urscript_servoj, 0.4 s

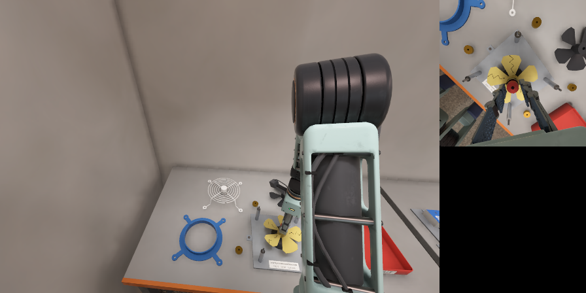R joints -11 31 -24 123 24 31 83, 420 -65 924, -1 0 -100, 92 -39 -1, 37. Torso joints 421. Base. Camera 7 145 1573, 81 9 -59, 11 -99 0
servoj([-0.1999, 0.5360, -0.4204, 2.1520, 0.4123, 0.5369, 1.4475])
rq_move(187)
set_torso([0.421])
set_base([0.000, 0.000, 0.0000])

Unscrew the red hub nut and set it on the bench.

servoj([-0.4024, 0.6007, -0.6625, 2.1521, 0.6497, 0.6024, 2.2164])
